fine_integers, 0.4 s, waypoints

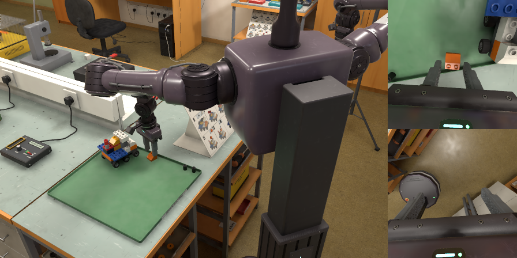R 389 -475 302, 0 0 -100, 0 -100 0, 110. L 459 305 48, 0 0 -100, 92 39 0, 41. Base. Camera -724 498 970, 78 -25 -57, -32 -95 -3
38904,-47478,30169,-31401,3,28,11000,45855,30451,4789,17385,26137,-10,4132,0,0,0

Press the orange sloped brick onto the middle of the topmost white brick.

38931,-47496,30143,-31407,3,47,11000,45771,30255,3782,17381,26136,-9,4132,-6,7,1
